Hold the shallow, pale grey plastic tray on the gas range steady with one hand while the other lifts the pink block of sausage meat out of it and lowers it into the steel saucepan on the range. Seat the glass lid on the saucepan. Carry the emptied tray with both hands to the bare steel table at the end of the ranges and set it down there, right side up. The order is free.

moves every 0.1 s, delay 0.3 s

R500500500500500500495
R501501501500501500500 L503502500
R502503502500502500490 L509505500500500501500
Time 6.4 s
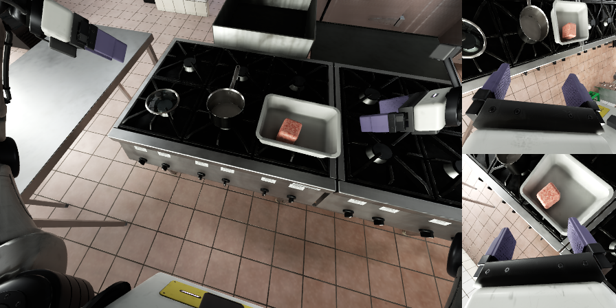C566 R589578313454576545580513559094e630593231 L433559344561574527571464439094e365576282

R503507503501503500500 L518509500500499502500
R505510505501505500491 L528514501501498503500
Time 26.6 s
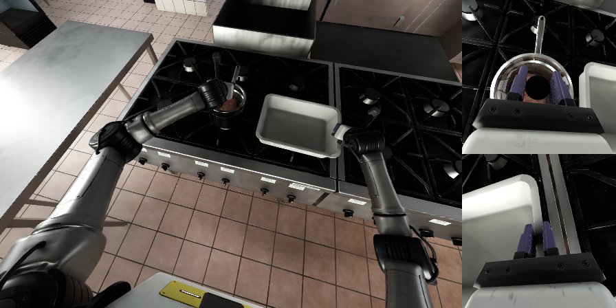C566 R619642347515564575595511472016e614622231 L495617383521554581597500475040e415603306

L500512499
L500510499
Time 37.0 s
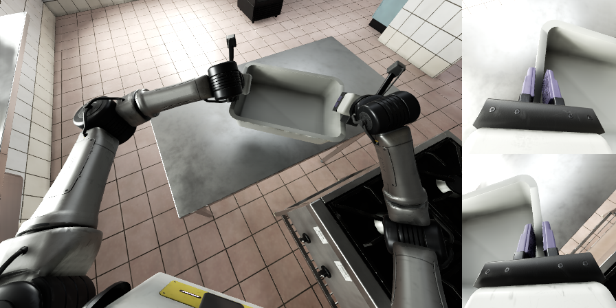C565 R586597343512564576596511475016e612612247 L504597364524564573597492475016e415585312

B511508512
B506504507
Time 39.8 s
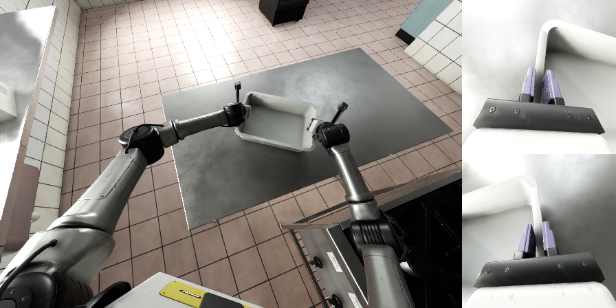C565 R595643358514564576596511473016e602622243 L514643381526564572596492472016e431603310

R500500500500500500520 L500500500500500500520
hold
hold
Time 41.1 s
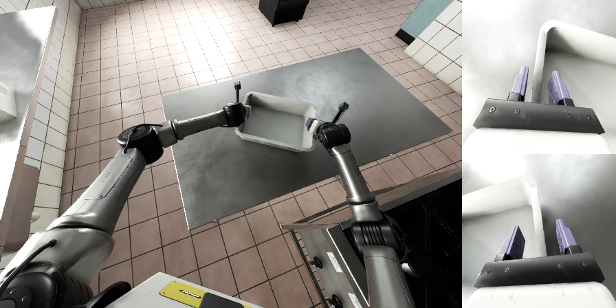C565 R595641357514564576596511473062e603622242 L514641380526564572596493472041e429602310

R494466469 L490466471e479486502
R494467469 L490467470e481486502
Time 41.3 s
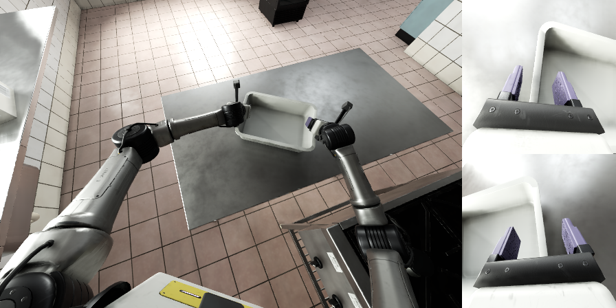C565 R595637354514564576596511473076e605622239 L513637377526564572596493472055e426601310

R495471472 L490471472e484489501
R495476475 L492475476e488491501
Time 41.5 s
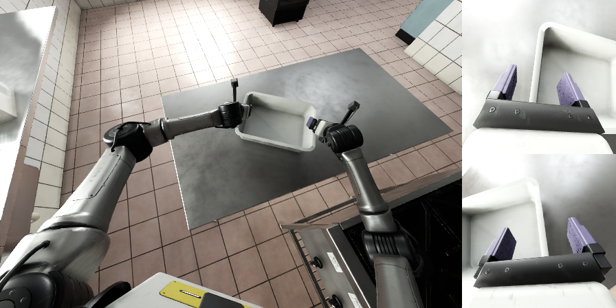C565 R594631348514564576596511473093e609621235 L511631371526564572596493472073e421599310

R497482482 L495482483
R498489489 L497489490
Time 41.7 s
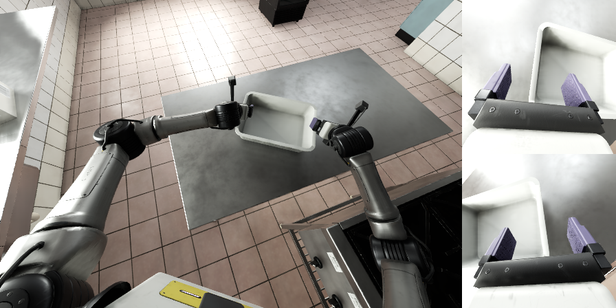C565 R592621340515564576596511473093e612619232 L508622363526564572596493472094e417596311

R499495495 L498494496
L499498499
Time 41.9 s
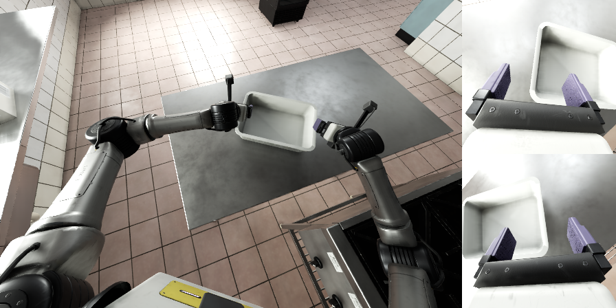C565 R591616334514564576596511473093e615618230 L506616358526564572596492472094e414594311

hold
hold
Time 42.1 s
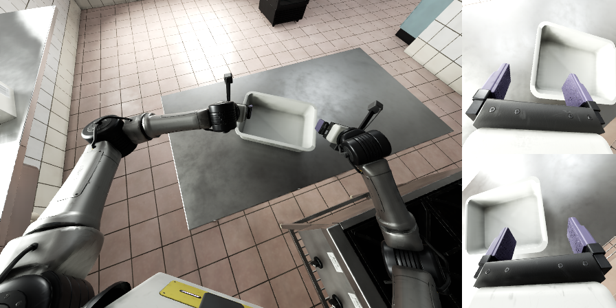C565 R590613331514564576596511473093e616617229 L505613355526564572596493472094e413593311

hold
hold
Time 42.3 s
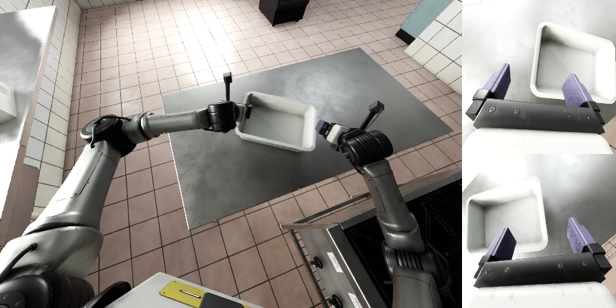C565 R590613331514564576596511473093e616617229 L505613355526564572596493472094e413593311

hold
hold
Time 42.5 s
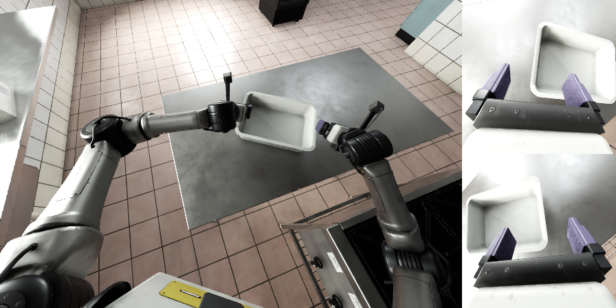C565 R590613331514564576596511473093e616617229 L505613355526564572596493472094e413593311

hold
hold
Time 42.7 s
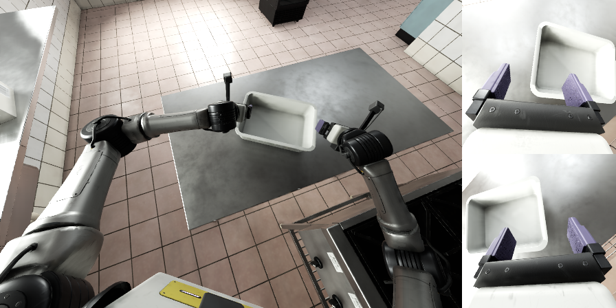C565 R590613331514564576596511473093e616617229 L505613355526564572596493472094e413593311

hold
hold
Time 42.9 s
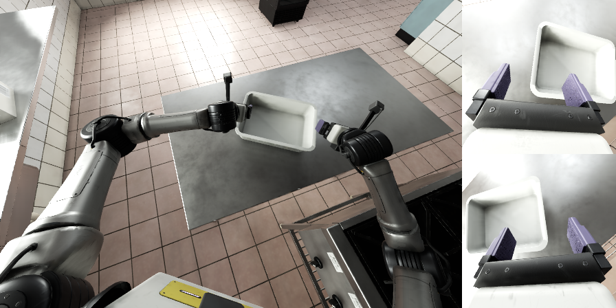C565 R590613331514564576596511473093e616617229 L505613355526564572596493472094e413593311

done
